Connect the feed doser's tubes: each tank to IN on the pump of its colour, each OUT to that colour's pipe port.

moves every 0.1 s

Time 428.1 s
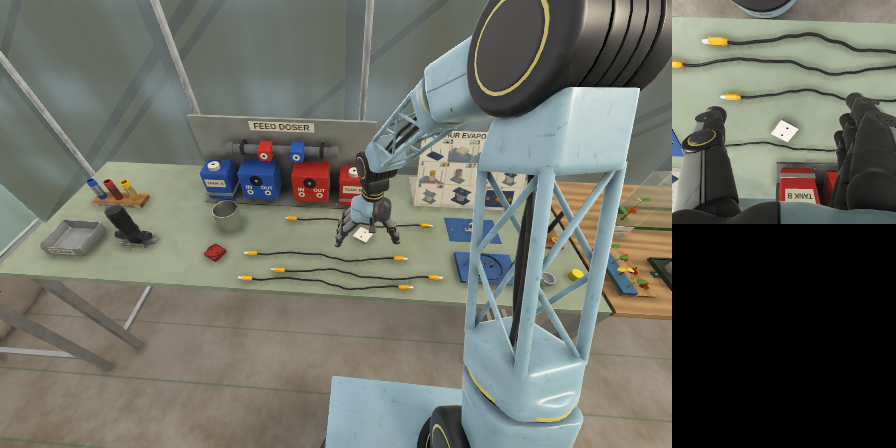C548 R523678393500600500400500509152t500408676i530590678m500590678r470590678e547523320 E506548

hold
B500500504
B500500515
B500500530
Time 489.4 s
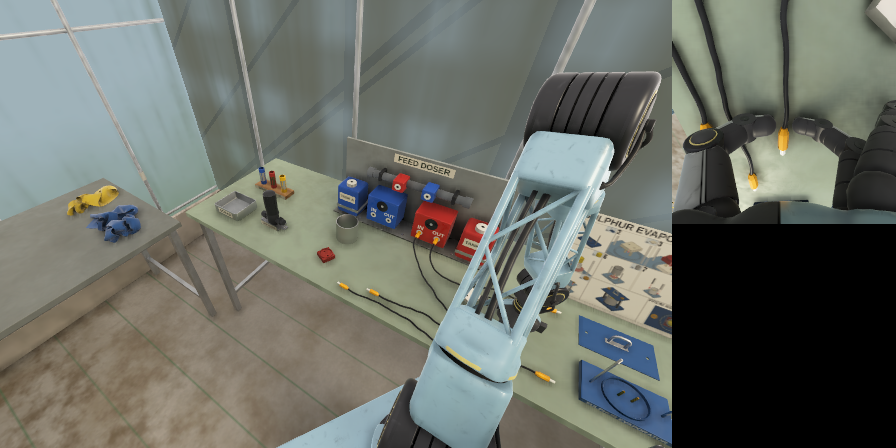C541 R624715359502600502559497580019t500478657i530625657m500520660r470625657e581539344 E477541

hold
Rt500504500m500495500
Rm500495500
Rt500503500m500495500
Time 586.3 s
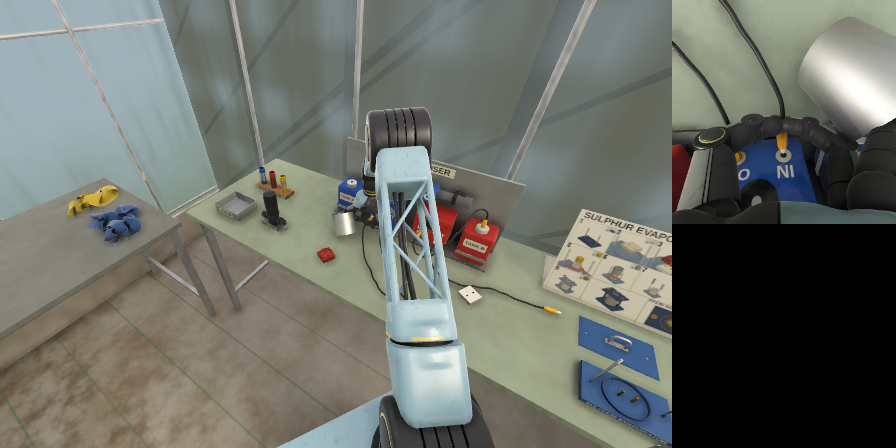C541 R530701479498599512419491557000t500487658i530606670m500505660r470594676e527562380 E477541

Ri500495503
Ri500494503
R499504499i500494503
hold
Ri500496503
hold
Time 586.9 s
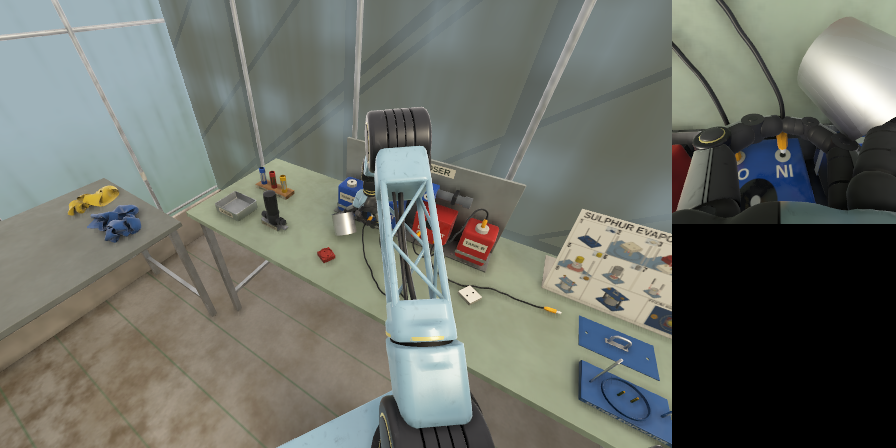C541 R530701480498599512419491557000t500487658i530603671m500505660r470594676e527562380 E477541

Ri500495503
Ri500494503
hold
R500504499
R502502501501499497500
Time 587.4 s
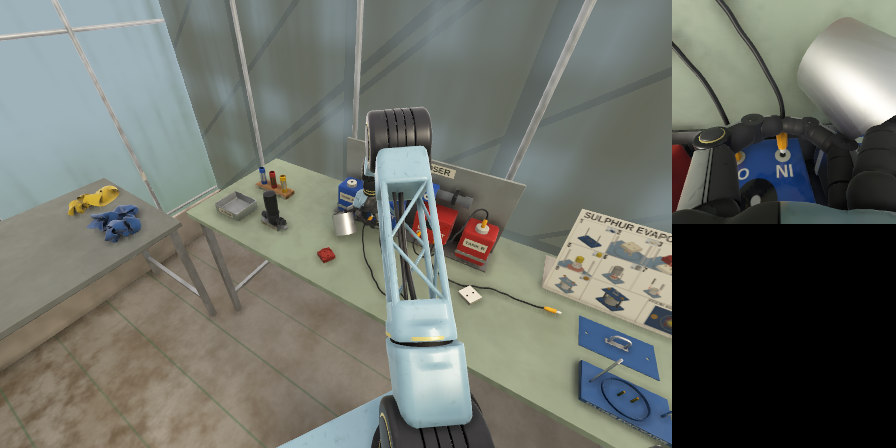C541 R530701480498599512419491557000t500487658i530601672m500505660r470594676e527562379 E477541

R504501503502499496500
R504502504
R503504504i500496503
R503505503i500496503
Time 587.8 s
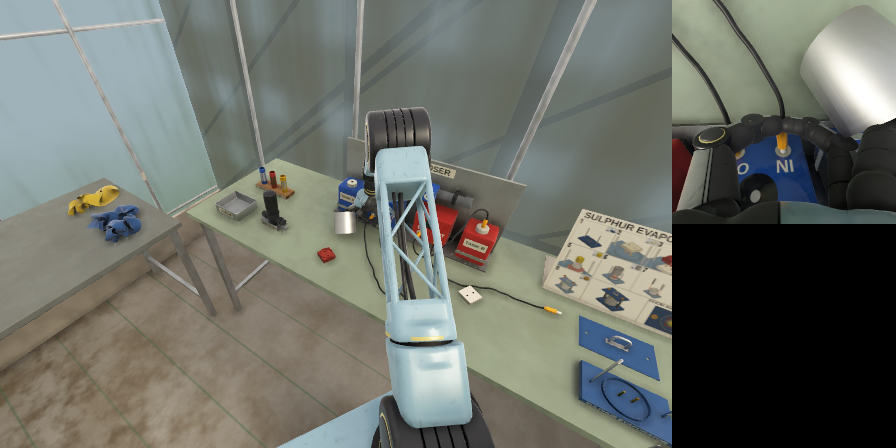C541 R531701481499599514418491557000t500487658i530598674m500505660r470594676e527562380 E477541

R503506503i500496502
R503506503
R503506504i500496502
hold
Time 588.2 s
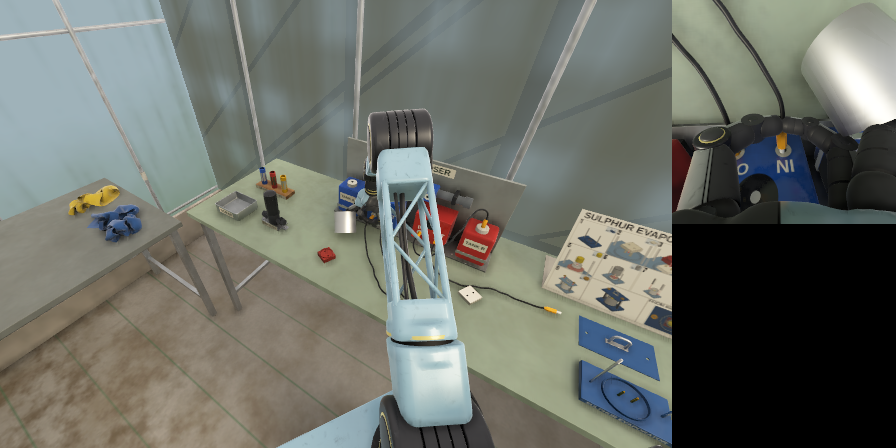C541 R532701482498599514418490557000t500487658i530598674m500505660r470594676e528563381 E477541

R503505504
hold
hold
R502503501
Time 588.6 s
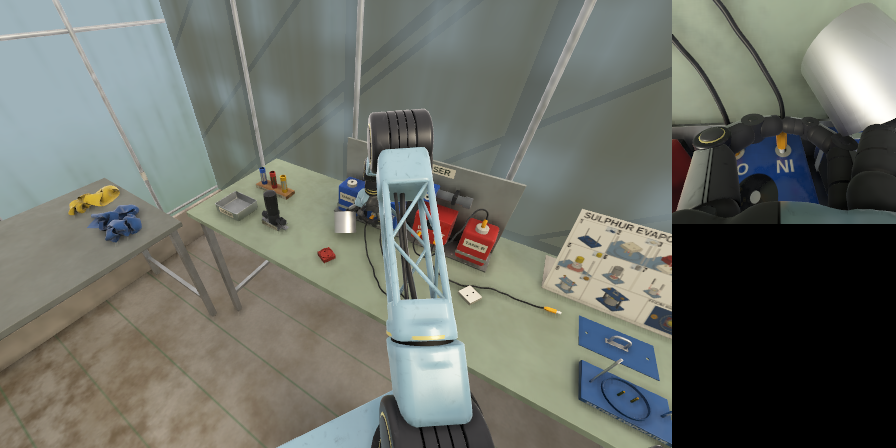C541 R532701482498599514418490557000t500487658i530598674m500505660r470594676e528563381 E477541

R501501497
R501499495
R501498493
R499497491
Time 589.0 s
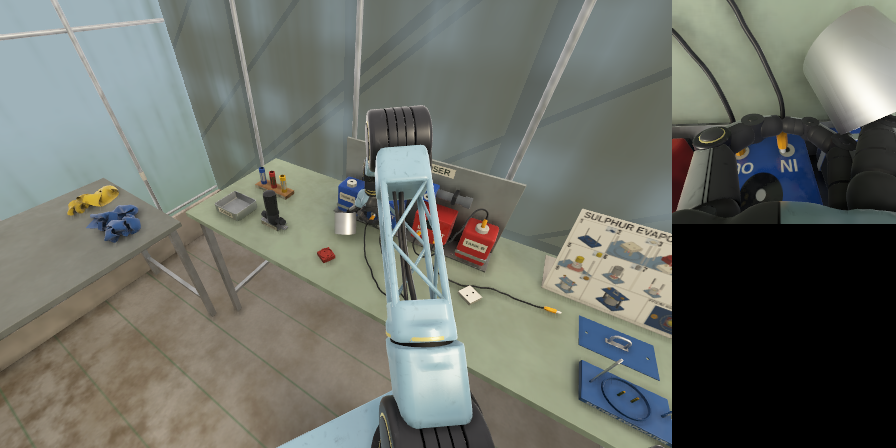C541 R532700479500599514418492557000t500487658i530595676m500505660r470594676e527561379 E477541

R498495490t500520487i500497501m500469475r500498501
R499494489t500517489i500497501m500473480
R500495489i500499501m500474480r500499501
R500496490t500519488m500471477
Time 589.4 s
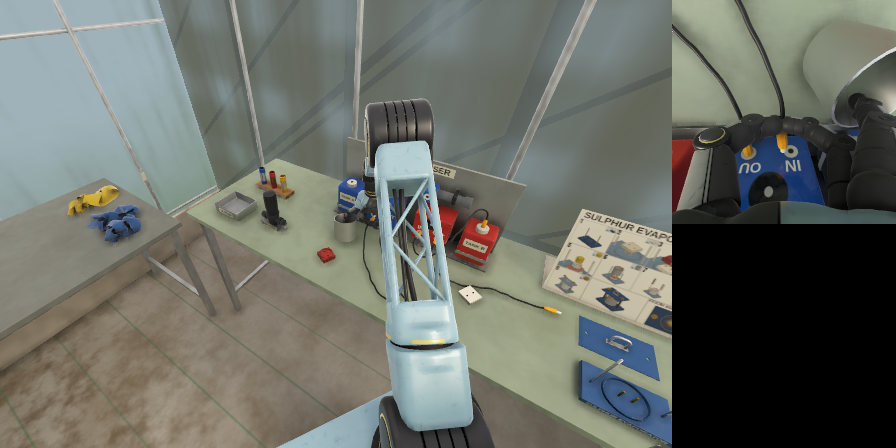C541 R532698475501599514418493556000t500487658i530593677m500505661r470593677e526558376 E477541

R500496491t500521485i500501500m500468473r500501500
R500496491t500519487m500471476
R501498490t500516490i500498500m500474481r500498501
R501498492t500513492i500497501m500479485r500497501
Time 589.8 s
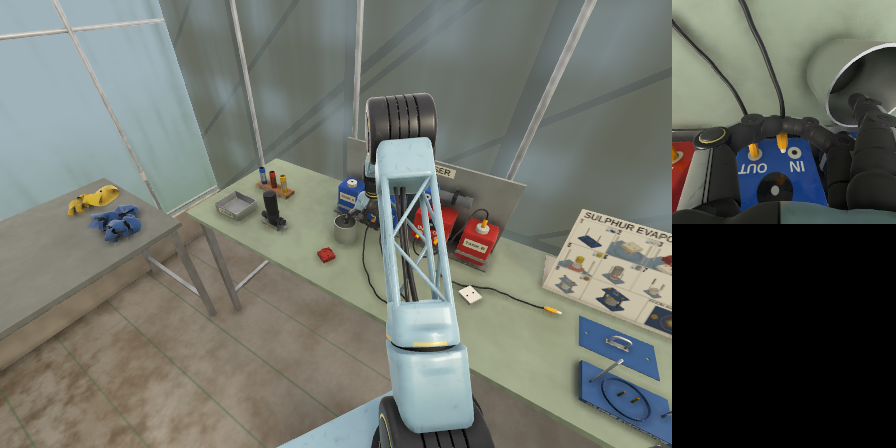C541 R532697471501599514418493556000t500487658i530592677m500505661r470593677e526554374 E477541

R500497494t500511493i500498500m500481487r500498500
R500497495i500501500r500500499
R500497496i500502499r500502499
R501499497i500503499r500503499
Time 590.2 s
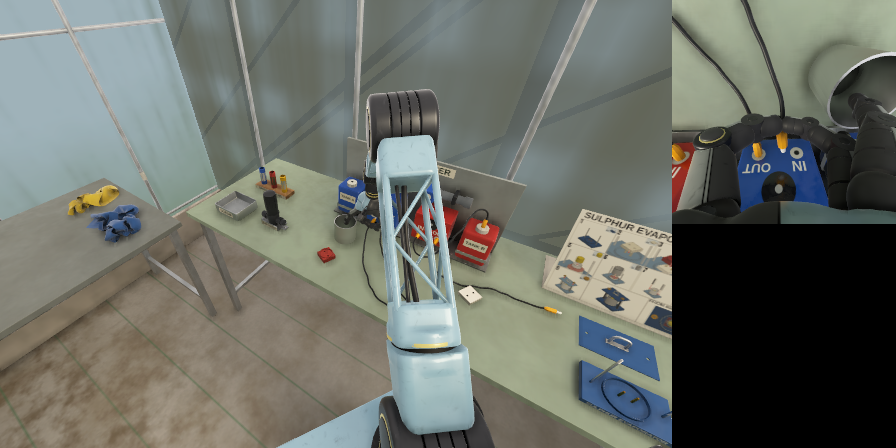C541 R532696470501599514418493557000t500487658i530593677m500505661r470592677e526553372 E477541

hold
hold
hold
R499500500
hold
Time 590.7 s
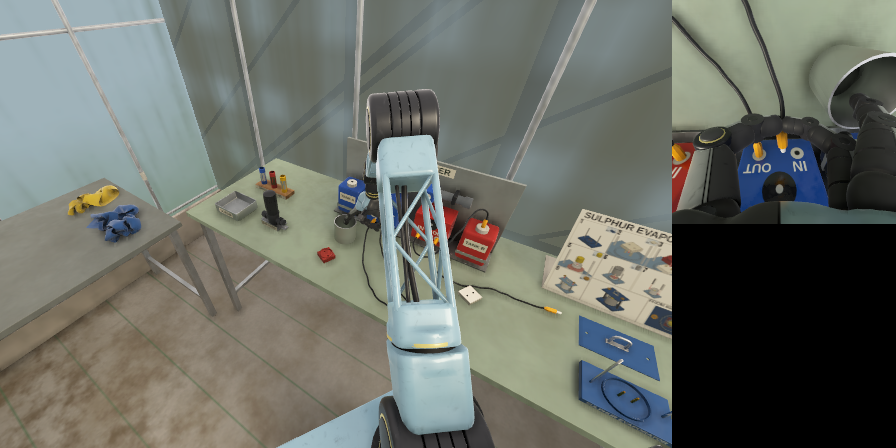C541 R532696469501599514418493557000t500487658i530594677m500505661r470594676e526552372 E477541

R499500500
hold
hold
R499494500
R499489500
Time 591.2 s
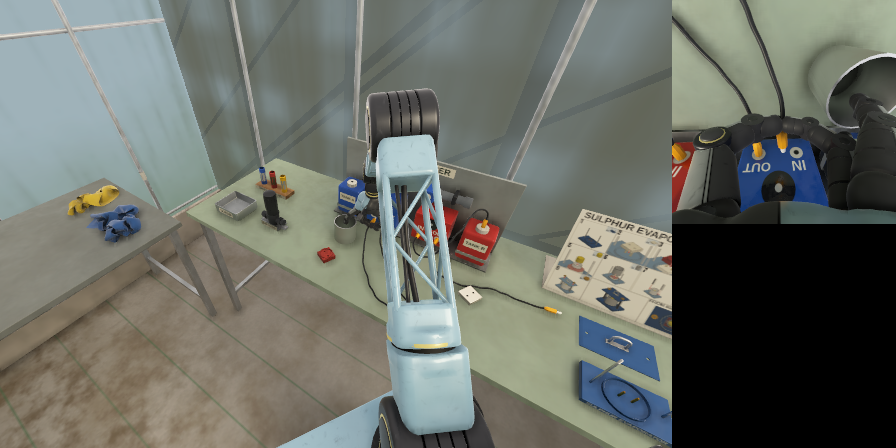C541 R532695469501599514418493557000t500487658i530594677m500505661r470594676e526552372 E477541

R499483501
R499481503500501501500e497494494
R497481507499503502500
R494485511499505503500
